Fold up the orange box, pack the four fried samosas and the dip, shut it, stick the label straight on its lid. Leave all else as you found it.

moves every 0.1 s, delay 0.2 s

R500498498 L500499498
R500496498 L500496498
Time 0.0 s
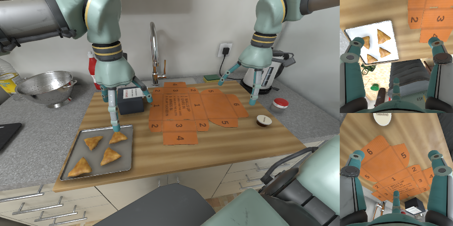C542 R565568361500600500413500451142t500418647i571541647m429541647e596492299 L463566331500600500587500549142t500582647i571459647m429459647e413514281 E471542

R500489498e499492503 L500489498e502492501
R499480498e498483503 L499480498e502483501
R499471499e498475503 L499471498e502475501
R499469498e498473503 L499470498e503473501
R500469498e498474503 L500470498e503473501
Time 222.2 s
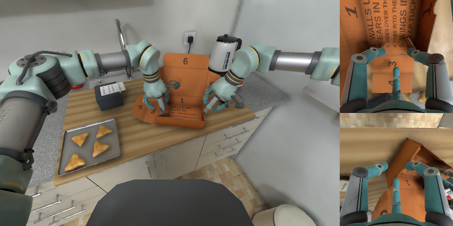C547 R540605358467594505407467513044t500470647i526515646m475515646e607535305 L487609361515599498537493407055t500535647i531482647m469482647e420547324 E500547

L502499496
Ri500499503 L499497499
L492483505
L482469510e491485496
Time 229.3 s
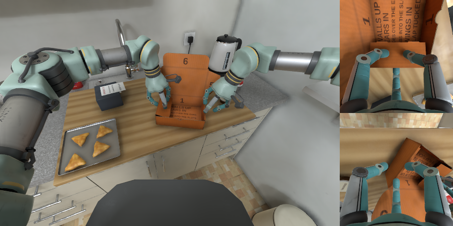C547 R540605358468594505407467514044t500470647i526515646m474515646e607535305 L489607366516599498536492407037t500524647i523487647m475485647e424544325 E500547

Ri505498504 L496506500502500514500t500484490i476513484m533519485
Rm493506503 L495506501502500513500t500476484i469517475m541523475
Ri505498503 L497504500502500510500t500483490i478511484m531518481
L499504499501500508500t500485491i480510485m529516480
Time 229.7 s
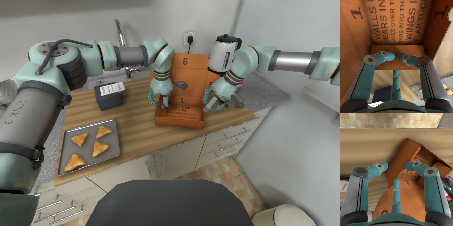C547 R540605358467594505407467514044t500470647i526516646m474515646e606535305 L488609366494600501537503407013t500511643i510496643m480489645e434540326 E500547

Ri506500503 L499504499501500507500t500486491
L499504500501500507500
Ri506501503 L498504500500501506500
L498504500500501505500m525514482
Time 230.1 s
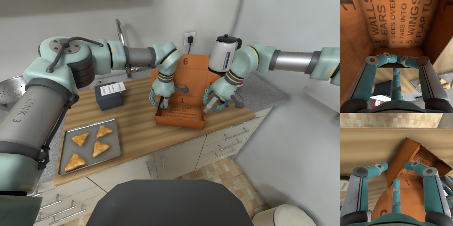C547 R540605358467594505407467514044t500470647i526514647m473516647e607535305 L486610367483598503537509408002t500507641i506498640m487493643e440538326 E500547

L498504500500500503500
Rm495505502
Ri506500502
Rm495504502
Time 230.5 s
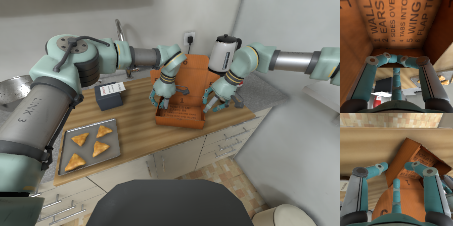C547 R540605358467594505407467514045t500470647i526515647m473516647e606535306 L486611367476597504536513408001t500507641i506499640m488494642e443537326 E500547

hold
Rm495503502
hold
Lt500488492i482508487m522512485
Rm495503502 L499503500t500492496i487505492m517509490
L498502500t500495498i490503495m514507493
Rm496502502 L498503500t500497499i493502497m511506495
L498505501499501498500t500498499i495501498m509505496
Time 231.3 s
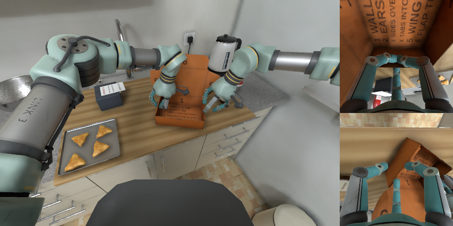C547 R540605358467594506407467514045t500470647i526515647m474516647e606535306 L486611367476597504537513408002t500507641i506499640m488494643e443537326 E500547

L498508501499501497500t500499499i496500498m508504496
L497510502499500496500t500499500i497499499m507503497
L497509502499500495500t500498500i496500499m508503497
Rm496502502 L498507502m507503498
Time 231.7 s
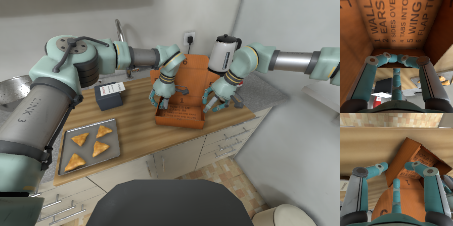C547 R540605358467594506407467513045t500470647i526515646m474516647e606535306 L486612367478597504536512407003t500509642i507498641m488494643e442538326 E500547

Ri505501503 L498505501500500497500i496500500
hold
Rm496501502
Rm496501502
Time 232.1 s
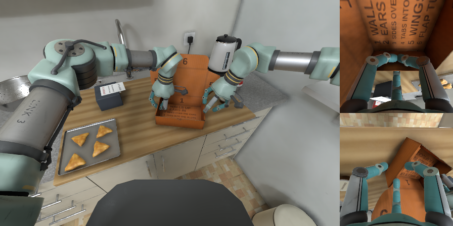C547 R540605358467594506407467513044t500470647i526515646m474516647e606535306 L486613367482598503537510408003t500509643i507498642m488494644e440539326 E500547

Rm496501501
R498511498t500496500i509504502m493503501
R499503499m492503501
R498493498500499497500i510505502m492503501
R493480492502492496500i511504502m492503501
R487471483506484494500m497501500
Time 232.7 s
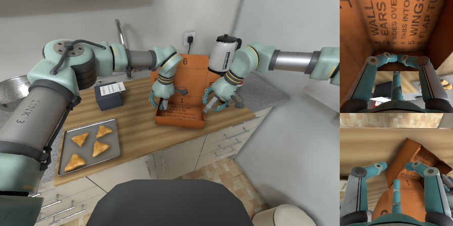C547 R540605358468595505406468514049t500467647i527516647m471517647e606535305 L486613367482598503537510408003t500509643i507499642m488494644e440539326 E500547

R479473473510473491500i498500499m503499499
R472483467513465489500i494498499e484474503
R468493465514460488500m504498500e479477507
R466499466515458488500i496498499e475479509
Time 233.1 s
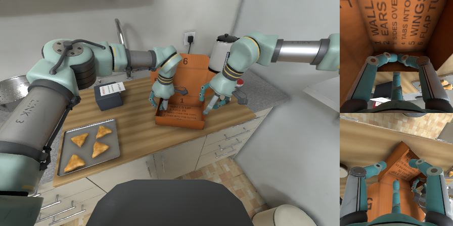C547 R535597351475596506404475489058t500466647i535519648m467518647e605528304 L486613367482598503537510408004t500509643i507498643m488494644e440539325 E500547

R464502467515458488500
R462502470515458488500m501500500
R459502476514459488500
R456503483514459488500
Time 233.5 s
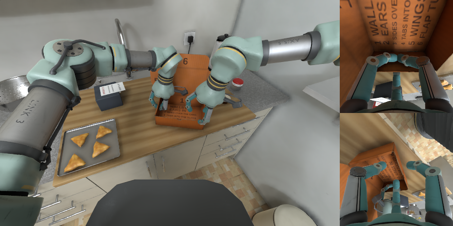C547 R523597339484598514421496439052t500466647i530517647m470517647e597520306 L486613367482598503537510408004t500509643i507498643m488494644e440539325 E500547

R454505490514459488500
R453506495515459489500e446488513
R453506498515459489500
R453506500513463490500
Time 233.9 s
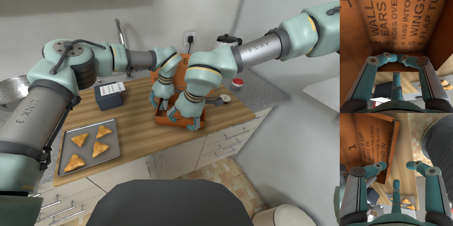C547 R508598334489596525464520409052t500466647i530517647m470517647e580514312 L486613367482598503537510408004t500509643i507498643m488494644e440539325 E500547

R453507506509475493500
R457509511
R468511516
R481510518
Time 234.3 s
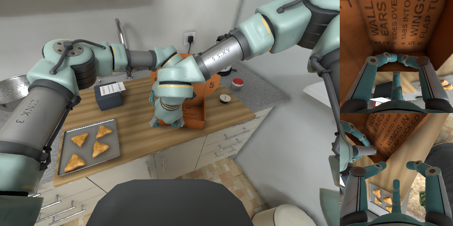C547 R491601336488593534505535406052t500466647i530517647m470517647e561511315 L486613367482598503537510408004t500509643i507498643m488494644e440539325 E500547

R492506513
R498502506
hold
hold
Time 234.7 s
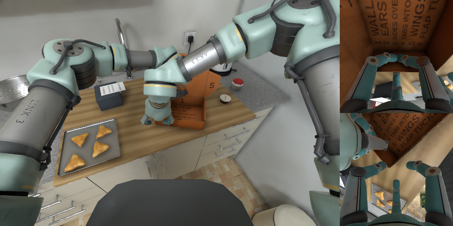C547 R484604341488593534506535407052t500466647i530517647m470517647e553515318 L486613367482598503537510408004t500509643i507498643m488494644e440539325 E500547

R499501499
R497502499500501500500 Lm507504497
R497504499
R498504499
R500505498
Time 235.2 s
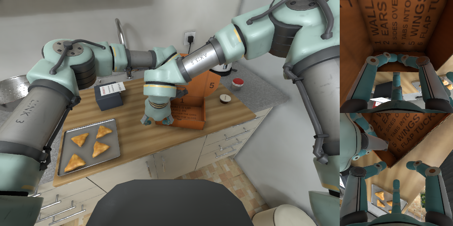C547 R484605342488593534506535407052t500466647i530517647m470517647e552516318 L486613367482598503537510408004t500509643i507498643m488494644e440539325 E500547

R501505498
R501505497
R501505497
R501505498
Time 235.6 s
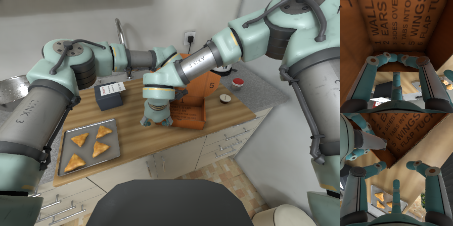C547 R483606341488593535505536407052t500466647i530517647m470517647e552517319 L486613367482598503537510408004t500509643i507498643m488494644e440539325 E500547

Rt500502500
Rt500503500
hold
hold
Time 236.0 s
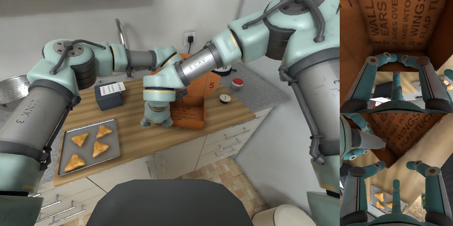C547 R483607342487592536505537407053t500464647i530517647m470517647e551517319 L486613367482598503537510408004t500509643i507498643m488494644e440539325 E500547

R502506498t500504500e499502501
R502509497e499505502
R502511497 Lt500497499m507505496
R502512497t500505499
hold
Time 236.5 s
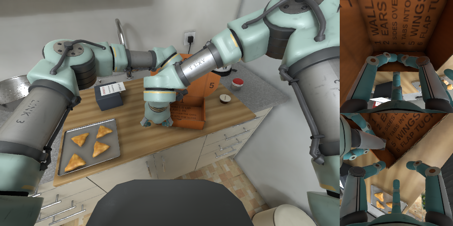C547 R483607342487592537505538407053t500464647i530517647m470517647e551517319 L486613367482598503537510408004t500509644i507498643m488494644e440539325 E500547

R502510498t500506499
Rt500507500
Rt500507500
Rt500508500
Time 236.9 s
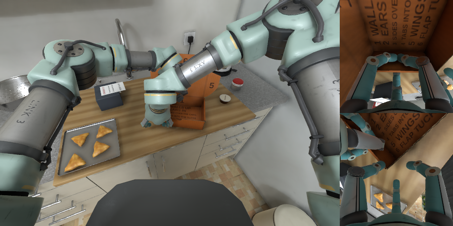C547 R484608341487592538505538408054t500464646i530517647m470517647e551517319 L486614367482598503537510408004t500509644i507498643m488494644e440540326 E500547

Lt500494497i492502496m509507495
Rt500509499 Lt500488493i485506490m517511489
R502510498 Lt500484491i481509486m521514485
R502511497t500509499 Li481509486
R502512497t500509499
Rt500510499 Lt500486492i482507488m520513487
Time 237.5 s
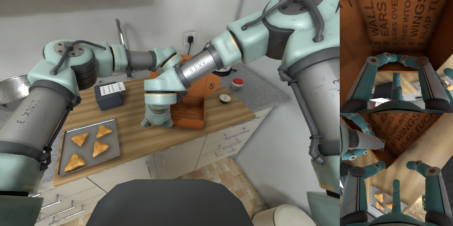C547 R484608342487592538505539408053t500464647i530517647m470517647e551517319 L486614367482598503537509408002t500508644i507499643m488494644e440540326 E500547

R502513497 Lt500487492i483507488m519513487
hold
Rt500511499 Lt500488493i484506490m518512489
Lt500489493i485506490m517512489
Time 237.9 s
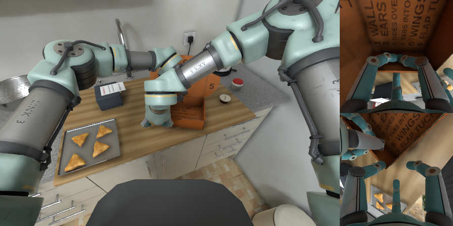C547 R484608342487591539505540408053t500464647i530517647m470517647e551517319 L486614367482598503537509408002t500508644i507499643m488494644e440540326 E500547

Rt500512499
Lt500489494i486505491m516511490
Rt500512498
Lt500494497i492503496m510507495
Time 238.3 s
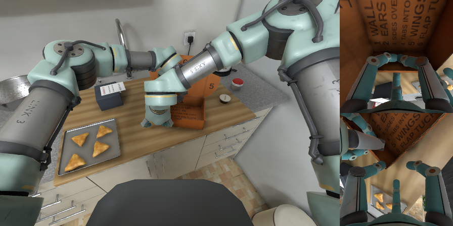C547 R484608342487591539505540408053t500465647i530517647m470517647e551517319 L486614367482598503537509408002t500508644i507499643m488494644e440540326 E500547

Rt500512498 Lt500498499i497501499m504503499
Lt500501500i501500500m499500500
Lt500502500i502499500m499499500
Rt500512498 Lt500503499i503498499m498498499
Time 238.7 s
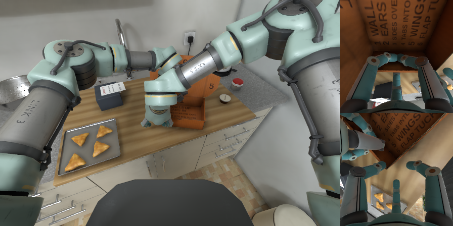C547 R484608342487591539505540408052t500465647i530517647m470517647e551517319 L486614367482598503537509408004t500509645i507499643m487494645e440540326 E500547

Lt500504500i504498500m497498500
Lt500511501i508494502m492495501
Lt500511502i509493503
Li508493503m496497502
Lm500499501
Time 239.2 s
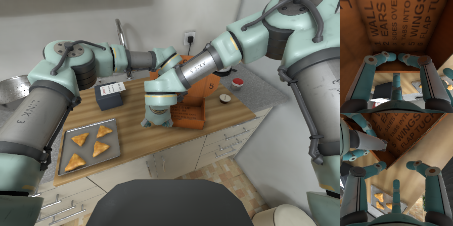C547 R484608342487591539505540408052t500466647i530517647m470517647e551517319 L486614367482598503537509408014t500514645i511496643m484491645e440540326 E500547

R502512497t500512498 Lt500501501
R501507497
R501501498
R500495500
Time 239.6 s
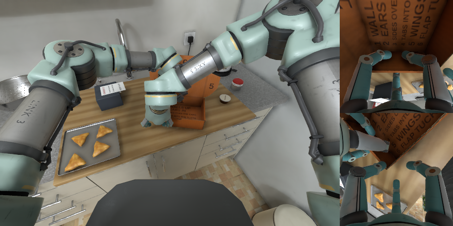C547 R484608342487591539505540408052t500466647i530517647m470517647e551517319 L486614367482598503537509408029t500523646i519490646m480488646e440540326 E500547

R501488498 Li501499500
R511482487
R524477476t500496501
R543479474t500491502
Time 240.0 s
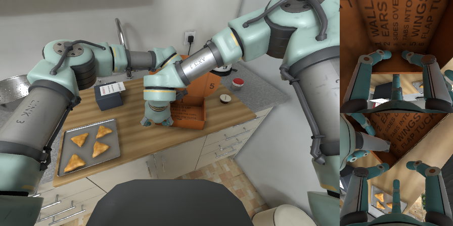C547 R484606341488593536505536407046t500475645i530517647m470517647e552516318 L486614367482598503537509408029t500523647i519489646m480488646e440540325 E500547

R557482480t500490502e555483484
R566487488498500499500e563488481
R569490494496501499500e566493477
R569492500494501498500e566499475
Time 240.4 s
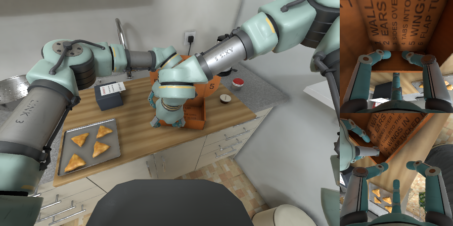C547 R497599334488593535505536407050t500469647i530517647m470517647e565509314 L486614367482598503537509408029t500523647i520489646m480488646e440539325 E500547

R568493505493501498500t500499500e562503473
R567495510492501497500e556506473
R566497514492502497500e551511474
R565499518493502497500e547520477
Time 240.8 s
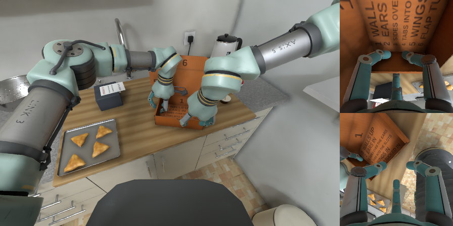C547 R522596333489595529505530405052t500467647i530517647m470517647e589507304 L486614367482598503537509408029t500523647i520489646m480488646e440540325 E500547

R564499521493501497500e543527480
R564500523493501497500e535527484
R562501527493501497500e525526490
R555503536493501497500e510522502
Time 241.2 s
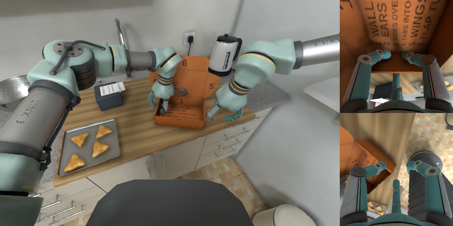C547 R546596340493598520503521402052t500466647i530517647m470517647e608513294 L486614367482598503537509408029t500523647i520489646m480488646e440540325 E500547

R545505545493501497500e493518517
R528507556493501497500
R514509562493501497500
R501510562494500497500
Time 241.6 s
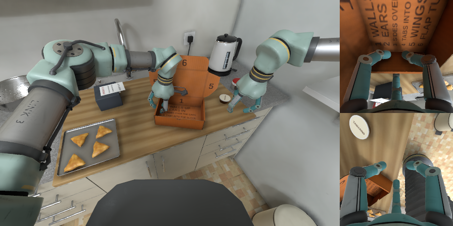C547 R567597352496599511502511401052t500466647i530517647m470517647e613521293 L485614367482598503537509408029t500523647i520489646m480488646e439540325 E500547

R495509558495500497500
R491507550497500497500
R492506542
R494504528
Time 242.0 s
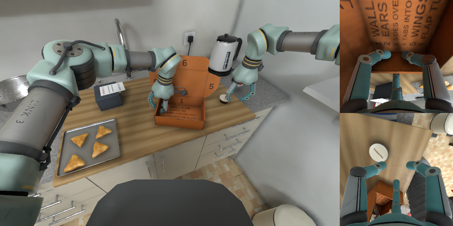C547 R571601374498600501502501400052t500466647i530517647m470517647e598527308 L485614366482598503537509408029t500523647i520489646m480488646e439540325 E500547

R497501513
R498499503
hold
hold
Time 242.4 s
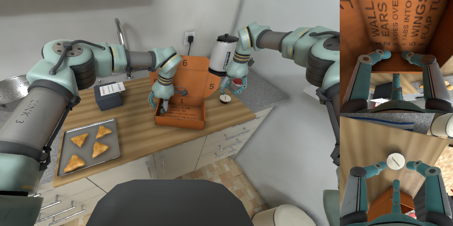C547 R569603386500600500502500400052t500466647i530517647m470517647e584533317 L486614366482598503537509408029t500523647i520489646m480488646e440539324 E500547

R499498498500500500500
hold
hold
L498498497
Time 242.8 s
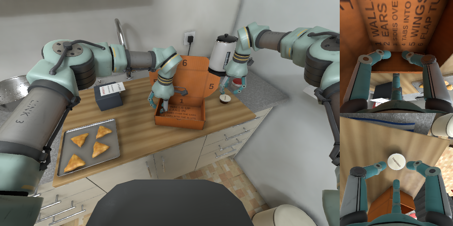C547 R569603386500600500502500400052t500466647i530517647m470517647e583533317 L486614366482598503537509408029t500523647i520489646m480488646e439539325 E500547

hold
hold
hold
Rt500499500i501501500m499500500 L500479496
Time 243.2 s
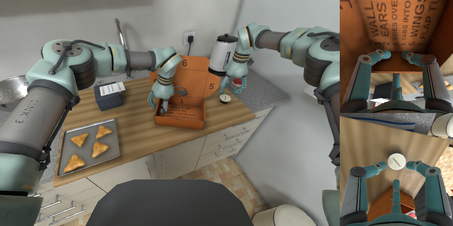C547 R569603386500600500502500400052t500466647i530517647m470517647e583533317 L485614366482598503537509408029t500523647i520489646m480488646e439539325 E500547

Rt500491500i508505500m492504500 L499459494500498499500
L494445490501489498500
L485449487501477496500
L471464484502465494500e462488493
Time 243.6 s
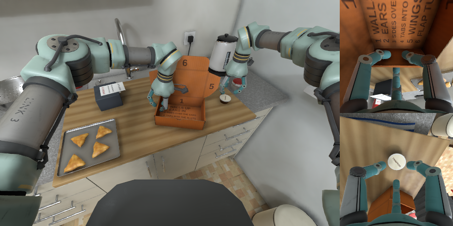C547 R569603386500600500502500400055t500464647i531518647m469518647e583533317 L486608365482598503537509408029t500523647i520489646m480488646e439535324 E500547

L458479482503457493500e447501492
L451490481503453493500
L450494480503452493500
L451495480503452493500
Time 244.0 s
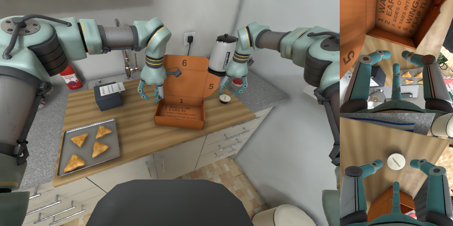C547 R569603386500600500502500400069t500457647i537521647m463521647e583533317 L477594361488599500569508428029t500523647i520489646m480488646e425528321 E500547

L455494481503455493500
L469495487502469495500
hold
R500499498
